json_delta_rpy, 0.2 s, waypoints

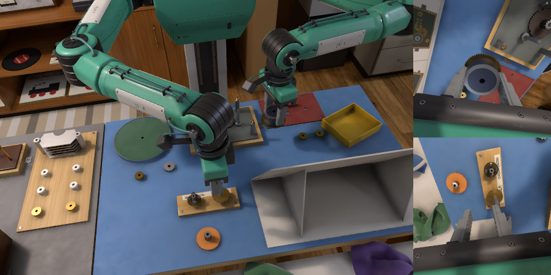R 728 -55 146, 0 0 -100, -100 -2 0, 35. L 520 135 122, 0 0 -100, -96 -27 0, 52. Base. Camera 1145 -76 784, -65 2 -76, 12 99 -7

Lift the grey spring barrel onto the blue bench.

{"right": {"position": {"x": 37.4, "y": -24.5, "z": -20.0}, "rotation": {"roll": 0.2, "pitch": -0.2, "yaw": -0.4}}, "left": {"position": {"x": 23.3, "y": 27.5, "z": -40.0}, "rotation": {"roll": -0.3, "pitch": -0.4, "yaw": -0.1}, "grip": 0.38}, "base": {"forward": -0.2, "left": -0.1, "turn_left": 0.0}}
